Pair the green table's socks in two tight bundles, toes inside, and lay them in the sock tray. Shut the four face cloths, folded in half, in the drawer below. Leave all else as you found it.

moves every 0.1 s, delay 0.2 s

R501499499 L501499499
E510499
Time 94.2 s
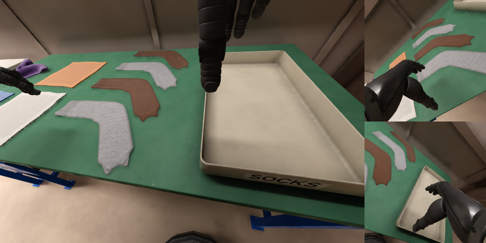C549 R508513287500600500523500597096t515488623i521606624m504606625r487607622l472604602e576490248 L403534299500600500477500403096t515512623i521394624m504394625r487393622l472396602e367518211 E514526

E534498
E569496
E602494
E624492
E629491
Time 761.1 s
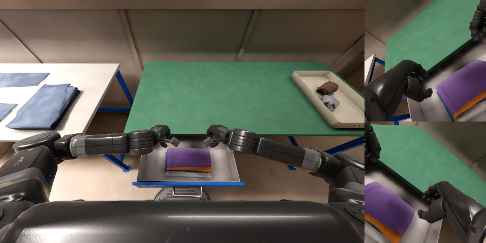C555 R535635317488599498488501599032t515523624i521570626m504570625r487571622l472573610e619591268 L481635317512599497487499401032t515477624i521430625m504430625r487429622l473427609e393590287 E500554

hold
R499499500
hold
hold
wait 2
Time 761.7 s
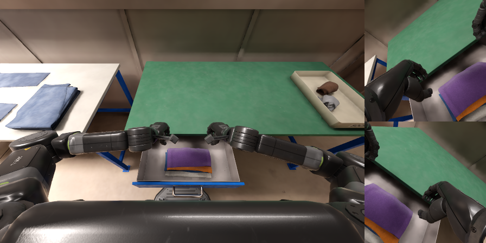C555 R536634318488599499488500599032t515523624i521570626m504570625r487571622l472573610e619591268 L480634318512599498487500401032t515477624i521430625m504430625r487429622l473427609e392589287 E500554

hold
B497500500
B487500500
R500499499 B472500500
L500498495 B458500499
B448500499
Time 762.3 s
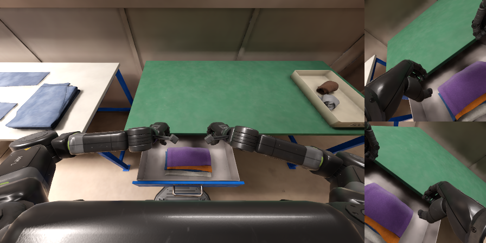C555 R536634317488599498488501599032t515523624i521570626m504570625r487571622l472573610e619591268 L480634317512599497487499401032t515477624i521430625m504430625r487429622l473427609e392589286 E500554

B444500499
B442500499
B448501499
B456501500
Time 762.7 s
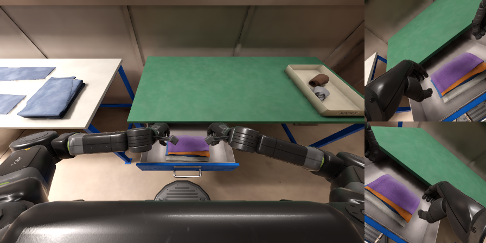C555 R536633318488599499488500599032t515523624i521570626m504570625r487571622l472573610e620591272 L481634318512599498487500401032t515477624i521430625m504430625r487429622l473427609e392590290 E500554

B468500500
B483500500
hold
hold
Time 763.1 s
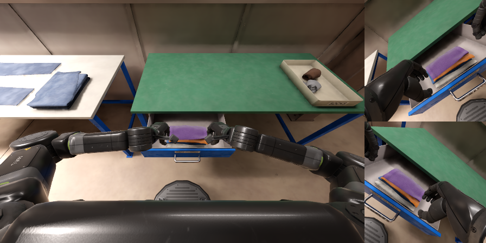C555 R536633319488599499488500599032t515523624i521570626m504570625r487571622l472573610e620591271 L481633319512599498487500401032t515477624i521430625m504430625r487429622l473427609e392590290 E500554

hold
hold
hold
hold
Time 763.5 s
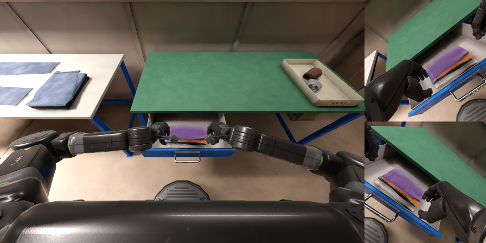C555 R536634318488599498488500599032t515523624i521570626m504570625r487571622l472573610e619591268 L481634318512599498487499401032t515477624i521430625m504430625r487429622l473427609e392589286 E500554

hold
hold
R500500500t500501500i500499500r500499500
R501500497503501500500t500505500i500494500m500495500r500495500l500495500
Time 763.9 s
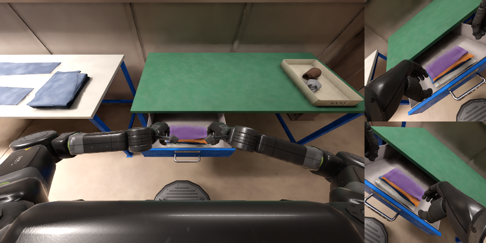C555 R536633318488599499488500599032t515523624i521570626m504570625r487571622l472573610e619591269 L481634318512599498487500401032t515477624i521430625m504430625r487429622l473427609e392589287 E500554

R502500493506502499500r500495500
R504501488511503499500t500504500m500495500r500496500l500495500
R506503485514503499500t500505499i500497499m500499500
R506505483516504499500t500501500i500499500m500499500
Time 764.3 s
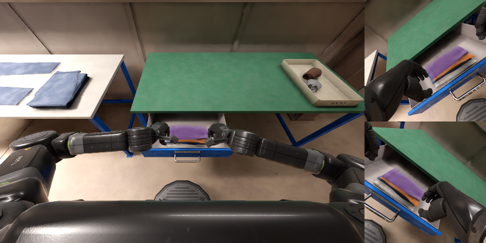C555 R536634317489599504490495599023t515528624i521565626m504566625r487566622l472569610e620591267 L481634318512599498487500401032t515477624i521430625m504430625r487429622l473427609e392589287 E500554

R505505483516504498500i500501500
R504507483516504498500i500501500
R503508484516504498500t500502500i500497500m500498500r500497500l500496500
R502511484516504498500t500505500i500495500m500495500r500495500l500494500
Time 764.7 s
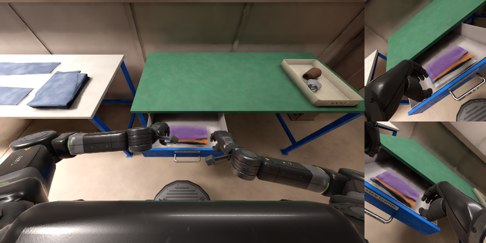C555 R538635312491597524494475597020t515529624i521564625m504565625r487565622l472567610e621594258 L480634318512599498487500401032t515477624i521430625m504430625r487429622l473427609e392589287 E500554

R501514484516504498500r500495500l500494500
R501519483517503498500t500504500i500496500m500495500r500496500e494513478
R501523483517503499500t500503499m500499499r500497500e493513480
R501527484517502499500t501510497i500494498m500498499
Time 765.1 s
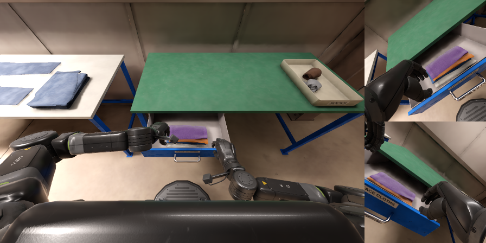C555 R540640306495590544498456590011t515534624i521559625m504560625r487560622l472561610e620599249 L481634318512599498487500401032t515477624i521430625m504430625r487429622l473427609e392589287 E500554

R500530487516503499500t500501500i500499500m500499500
R500531491515502498500t500505499i500497499m500498500
R499532495514502499500t501509497i500495498m500497499
R499533501512501499500t500499500i500501500m500501500
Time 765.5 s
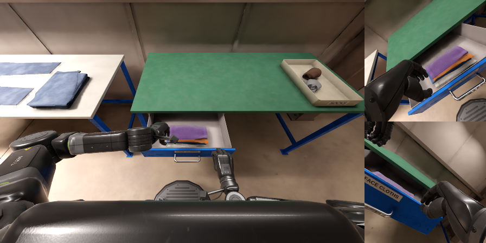C555 R540650301499578563501437578003t516539623i521556625m504558625r487558622l472560610e617605241 L480634318512599498487500401032t515477624i521430625m504430625r487429622l473427609e392589287 E500554

R499534505510500500500t499494502i500504501m500501501
R500529508508500500500i500503501e484514505
R500522507505500500500
R500512505503500500500
